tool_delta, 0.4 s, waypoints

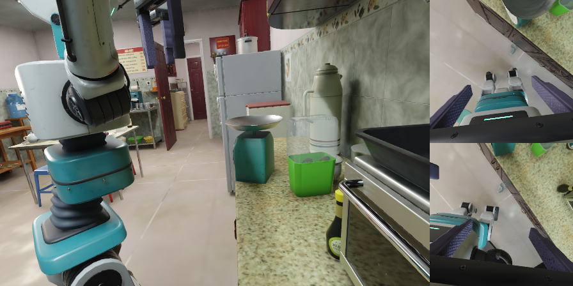R -114 -67 579, 1 100 0, 65 0 -76, 122. L -175 -76 792, 0 100 0, 65 0 -76, 128. Camera 377, -2 26 97, 100 9 0

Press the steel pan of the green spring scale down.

R581523532500512499420 L500500500
